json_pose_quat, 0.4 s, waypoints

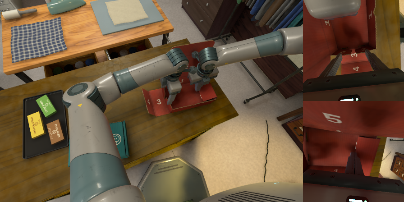R 561 -164 60, 2 -17 -99, 6 -98 17, 0. L 547 20 85, 0 -1 -100, -100 -5 0, 88. Base. Camera 215 211 781, 40 -14 -91, -21 -98 5
{"right": {"position": [0.561, -0.164, 0.060], "rotation": [0.084, 0.996, 0.029, 0.005], "gripper": 0.000}, "left": {"position": [0.547, 0.020, 0.085], "rotation": [0.003, 0.724, -0.690, 0.001], "gripper": 0.088}, "base": [0.000, 0.000, 0.000]}

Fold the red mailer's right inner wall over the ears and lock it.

{"right": {"position": [0.561, -0.163, 0.059], "rotation": [0.083, 0.996, 0.029, 0.004], "gripper": 0.005}, "left": {"position": [0.547, 0.020, 0.067], "rotation": [0.004, 0.725, -0.689, -0.001], "gripper": 0.070}}
